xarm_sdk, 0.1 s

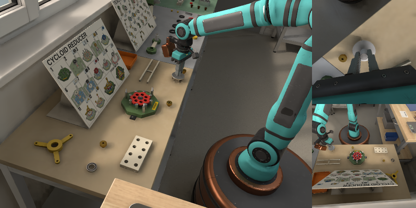R 527 -240 779, 0 1 -100, 45 89 1, 19. Camera 461 851 1465, 11 -76 -64, -97 -23 10
arm.set_servo_cartesian([526.7, -239.9, 778.6, 179.7, -0.1, 153.5])
arm.set_gripper_position(147)

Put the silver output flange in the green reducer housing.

arm.set_servo_cartesian([532.5, -228.6, 794.2, 179.8, 0.0, 153.5])
arm.set_gripper_position(0)
